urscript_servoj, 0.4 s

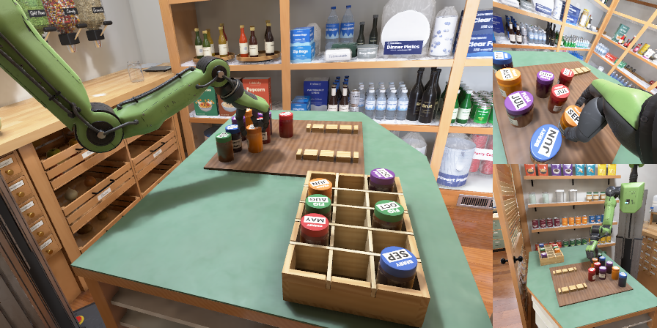R joints 19 -1 91 -72 18, 601 -135 974, 5 20 -98, 97 -24 0, 25, tips 15 19 124, 15 75 125, 7 44 74, -10 40 66. Torso joints 858. Base. Camera 204 -860 1293, 40 79 -46, 87 -48 -8
servoj([0.3364, -0.0173, 1.5908, -1.2514, 0.3152])
rq_move(188)
set_thumb([0.015, 0.019, 0.124])
set_index([0.015, 0.075, 0.125])
set_middle([0.007, 0.044, 0.074])
set_ring([-0.010, 0.040, 0.066])
set_torso([0.858])
set_base([0.000, 0.000, 0.0000])

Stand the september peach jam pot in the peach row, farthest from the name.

servoj([0.3397, -0.0157, 1.6100, -1.2737, 0.3158])
rq_move(232)
set_thumb([0.016, 0.037, 0.121])
set_index([0.017, 0.056, 0.121])
set_middle([0.007, 0.044, 0.069])
set_ring([-0.010, 0.040, 0.061])
set_base([0.000, 0.000, -0.0002])
